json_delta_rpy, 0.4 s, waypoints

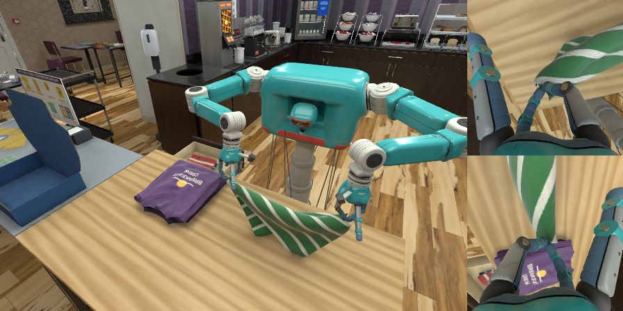R 510 -138 1017, 20 3 -98, 62 -78 10, 0, tips 0 -4 121, 96 0 108, 0 9 122, -95 0 110. L 497 270 1013, 15 0 -99, 44 -90 7, 0, tips 0 4 122, 95 0 109, 0 -9 122, -96 0 108. Base. Camera 1112 254 1590, -71 -44 -55, -51 86 -2

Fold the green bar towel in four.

{"right": {"position": {"x": -32.5, "y": -0.7, "z": -29.8}, "rotation": {"roll": 0.0, "pitch": -1.2, "yaw": 0.0}, "thumb": {"thumb_x": 0.0, "thumb_y": 4.9, "thumb_z": -2.2}, "index": {"index_x": -0.1, "index_y": 0.0, "index_z": 0.8}, "middle": {"middle_x": 0.0, "middle_y": -9.7, "middle_z": -5.0}, "ring": {"ring_x": -1.6, "ring_y": 0.0, "ring_z": -1.0}}, "left": {"position": {"x": -32.9, "y": -0.7, "z": -32.3}, "rotation": {"roll": -0.4, "pitch": 1.2, "yaw": 1.8}, "thumb": {"thumb_x": 0.0, "thumb_y": -4.9, "thumb_z": -2.8}, "index": {"index_x": 1.5, "index_y": 0.0, "index_z": -1.5}, "middle": {"middle_x": 0.0, "middle_y": 9.1, "middle_z": -4.7}, "ring": {"ring_x": -0.1, "ring_y": 0.0, "ring_z": -0.1}}, "base": {"forward": -0.1, "left": 0.0, "turn_left": 0.0}}
